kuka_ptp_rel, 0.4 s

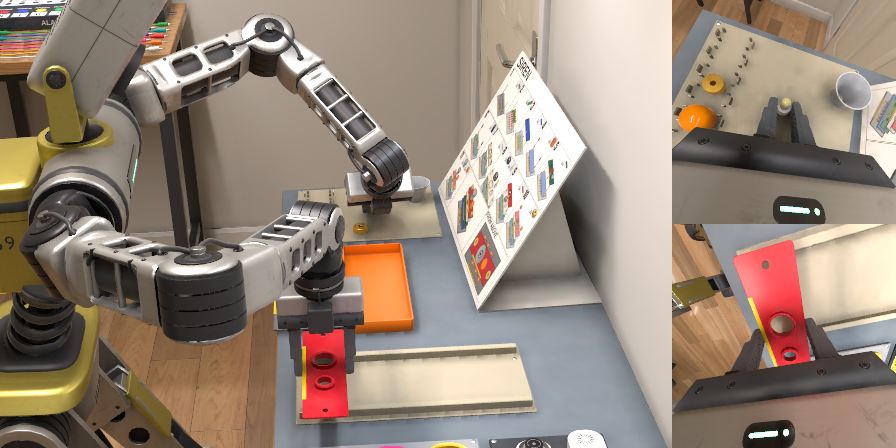R joints 112 55 -116 126 -84 77 -20, 353 -206 60, 0 0 -100, 100 -6 0, 57. L joints 104 29 -131 88 -100 94 -31, 480 324 19, -3 70 -71, 100 4 0, 19. Torso joints 371. Base. Camera 306 -1413 912, 5 88 -47, 100 -8 -5

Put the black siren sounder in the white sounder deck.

R: GRIP(49.9)
L: PTP_REL {A1 0.58, A2 0.15, A3 0.10, A4 0.25, A5 0.26, A6 0.53, A7 -0.24}
L: GRIP(31.7)
